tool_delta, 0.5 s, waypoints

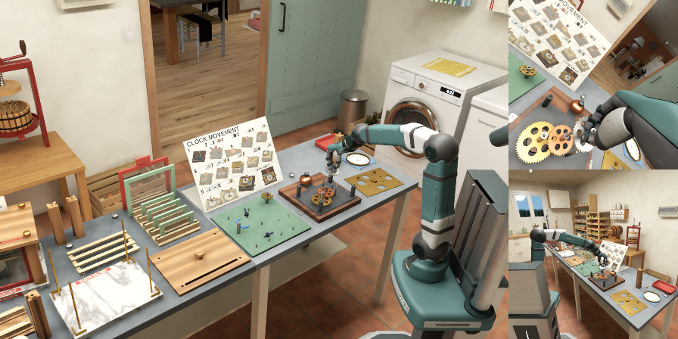R 351 1008 1649, -1 100 1, -49 -1 87, 4, tips 15 36 125, 21 52 125, 4 57 125. Base. Camera 1186, 2 53 85, 100 -3 0

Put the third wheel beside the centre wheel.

R471495533501499506496t501508498i499498499m501496499 B500500500
